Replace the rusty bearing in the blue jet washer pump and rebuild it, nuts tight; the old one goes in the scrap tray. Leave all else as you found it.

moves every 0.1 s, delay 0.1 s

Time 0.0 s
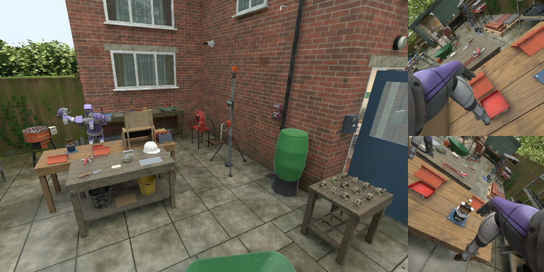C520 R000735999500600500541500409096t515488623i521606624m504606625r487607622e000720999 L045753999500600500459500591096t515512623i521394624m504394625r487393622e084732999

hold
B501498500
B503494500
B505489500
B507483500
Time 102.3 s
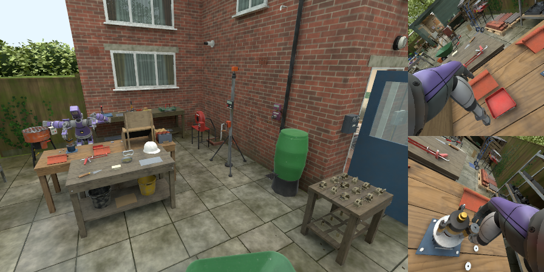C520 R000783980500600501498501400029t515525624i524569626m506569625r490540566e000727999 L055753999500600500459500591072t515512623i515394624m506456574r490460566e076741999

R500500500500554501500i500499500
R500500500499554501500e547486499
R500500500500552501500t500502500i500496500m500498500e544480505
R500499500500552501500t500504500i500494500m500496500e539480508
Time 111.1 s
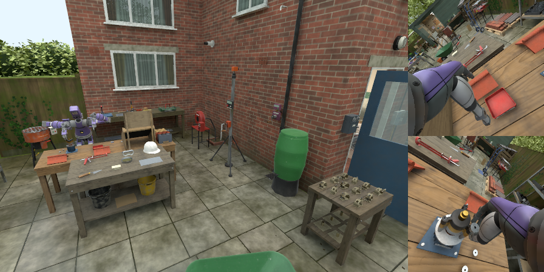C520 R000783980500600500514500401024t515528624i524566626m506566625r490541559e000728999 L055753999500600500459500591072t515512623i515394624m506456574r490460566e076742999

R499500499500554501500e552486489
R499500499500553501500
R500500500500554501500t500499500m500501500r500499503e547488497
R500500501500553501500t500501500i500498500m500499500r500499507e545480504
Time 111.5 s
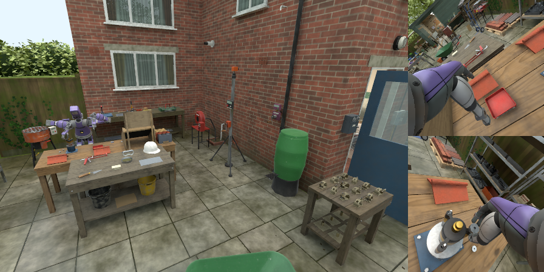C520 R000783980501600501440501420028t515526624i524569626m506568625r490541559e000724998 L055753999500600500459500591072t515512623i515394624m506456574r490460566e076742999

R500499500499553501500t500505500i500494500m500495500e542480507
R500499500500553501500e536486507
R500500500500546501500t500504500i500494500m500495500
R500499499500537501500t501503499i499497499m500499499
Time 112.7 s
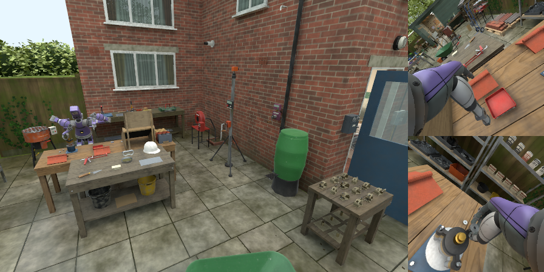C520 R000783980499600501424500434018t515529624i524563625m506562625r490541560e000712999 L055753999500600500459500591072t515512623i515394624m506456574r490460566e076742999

R500499500500447499500r500501497e450523492
R500500500500448500500t501516495i498490497m499493498e448531493
R501500500500448500500r500501498e447535497
R501499500500447500500t501511497i498493498m500495498
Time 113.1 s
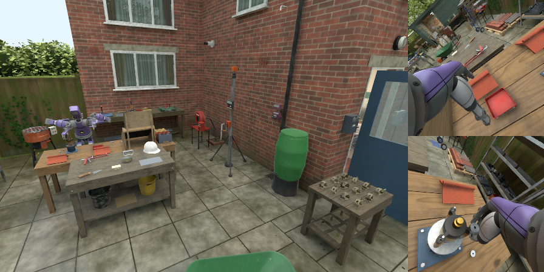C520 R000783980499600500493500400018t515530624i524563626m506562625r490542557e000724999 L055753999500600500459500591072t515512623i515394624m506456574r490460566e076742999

R500499500500448499500t500503499i500498499m501499499r500500501
R500499500500452499500t500499500i501501500m501501500
R500499501500470500500t500499500i501502500m500501500
R501499501500489500500t500498500i500502500m500502500
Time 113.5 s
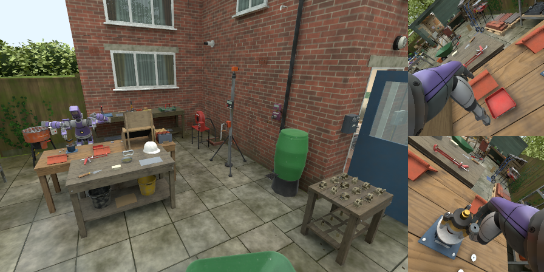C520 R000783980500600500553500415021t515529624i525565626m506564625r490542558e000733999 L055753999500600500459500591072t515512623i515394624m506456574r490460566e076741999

R501500500t500498500i500502500m500502500
R500501500t500497500i500503500m500503499
hold
R499501500500505500500t500499500i499503500m500502500r500499502
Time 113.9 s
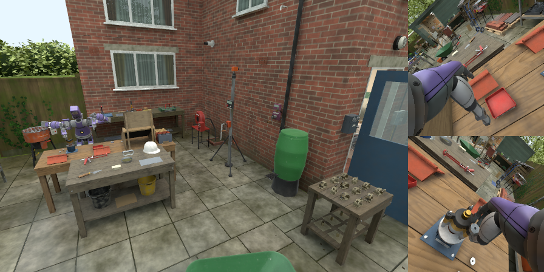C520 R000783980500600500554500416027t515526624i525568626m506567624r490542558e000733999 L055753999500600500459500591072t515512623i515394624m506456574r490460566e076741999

R500501500500524500500i499501500r500499505
R501500500501543500500t500499501r500499506e535483488
R501500500500551500500m500501500r500500505
R500499500499552501500t500499500r500500503e552482489
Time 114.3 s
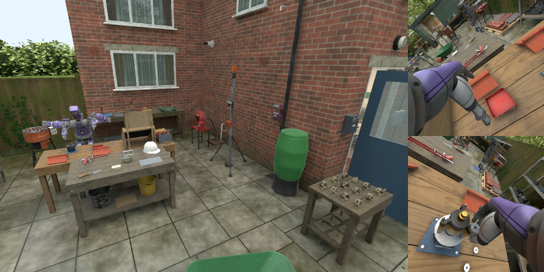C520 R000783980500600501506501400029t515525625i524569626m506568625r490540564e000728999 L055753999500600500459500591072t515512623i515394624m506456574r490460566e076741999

R500500500500554501500r500500502
R500499500500554501500e550491493
R500500500500553501500e547487499
R500500500500553501500t500503500i500495499m500497500e544481505
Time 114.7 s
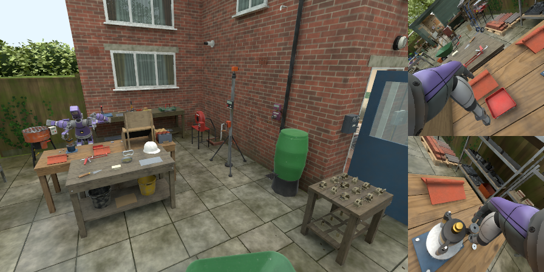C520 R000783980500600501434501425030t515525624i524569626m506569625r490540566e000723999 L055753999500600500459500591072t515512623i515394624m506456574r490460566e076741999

R501500500500553501500t500504500i500494499m500496500e540481508
R501499500499550501500t500504500i500494500m500496500
R500499500499542500500t500504500i500496500m500496500
R499501500500533500500t500499500i500501500m500496500e514501501
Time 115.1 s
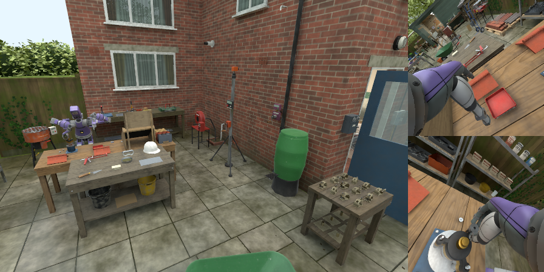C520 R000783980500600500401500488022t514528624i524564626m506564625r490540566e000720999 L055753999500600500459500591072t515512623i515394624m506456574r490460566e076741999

R500501501501529500500t501501500i499499500m500501500e522477515
R500500500500511500500t502508498i499496499m500499499r500500499e521467522
R500498499499479500500t502515496i499492498m500496498r500500497
R499499500500456500500t502517495i499490497m500493497e482492502
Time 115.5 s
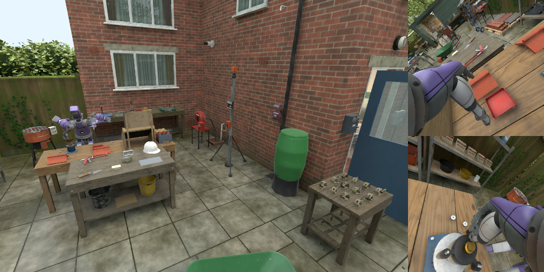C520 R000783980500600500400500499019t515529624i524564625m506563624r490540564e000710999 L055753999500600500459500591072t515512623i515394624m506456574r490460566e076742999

R499499500501447500500r500500497e469500495
R499499500500446500500i498490497r500500497e462508491
R500499500500448499500t500516495m499495498e457515490
R500499500500448499500r500500497e453520491
